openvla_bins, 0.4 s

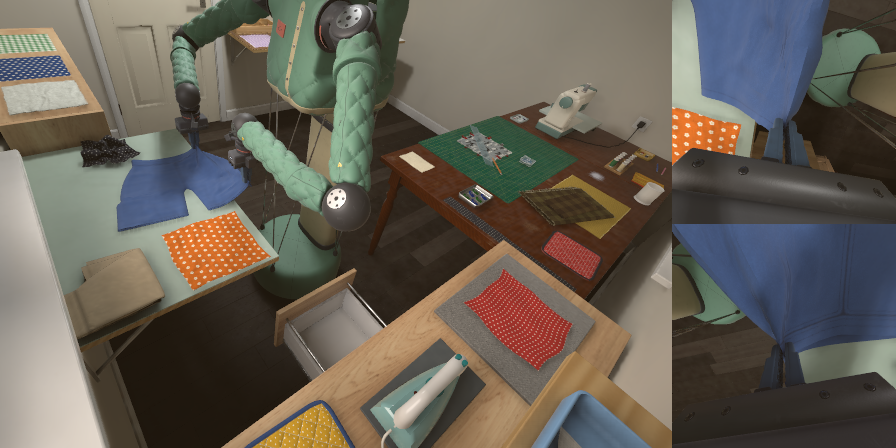R -577 -323 1374, -16 71 69, -77 34 -54, 6. L -327 -165 1227, -17 71 68, 77 -34 54, 6. Base. Camera 1663, 16 -71 -69

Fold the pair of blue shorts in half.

134 126 131 128 128 128 11 134 126 132 128 128 128 12 128 128 128
